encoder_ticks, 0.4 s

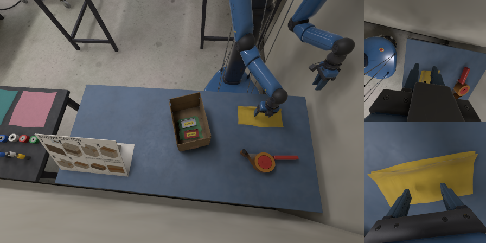R joints -34 26 58 0 -84 34, 503 65 49, 0 0 -100, 1 100 0, 72. L joints 17 -13 132 0 -103 74, 380 308 196, 27 8 -96, 96 1 27, 31. Torso joints 784. Base. Camera 951 -317 1067, -34 -9 -94, -9 99 -6
1666,2349,2708,2048,1090,2435,72,2244,1902,3553,2048,876,2894,31,784,0,0,2048

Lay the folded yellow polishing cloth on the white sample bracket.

1666,2345,2727,2048,1074,2435,72,2244,1907,3563,2048,861,2893,31,767,0,0,2048
